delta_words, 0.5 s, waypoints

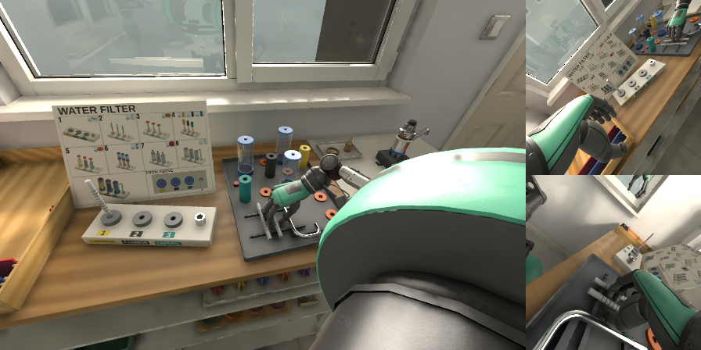R 67 518 415, -22 97 -6, -94 -23 -25, 21, tips 15 29 124, 24 64 125, 6 65 126, -9 40 66, -22 39 60. L -439 280 130, 1 100 0, -16 0 -99, 50, tips 15 -14 124, 21 -79 125, 4 -79 125, -12 -80 122, -27 -82 109. Base. Head -45 37. Camera 542, 3 64 77, 100 -5 0

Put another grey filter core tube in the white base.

R right 0 close 15t500508500i500492500m500492499l500500500 L right 0 open 1t500500500i500500500m500499500l500499500 B500500500
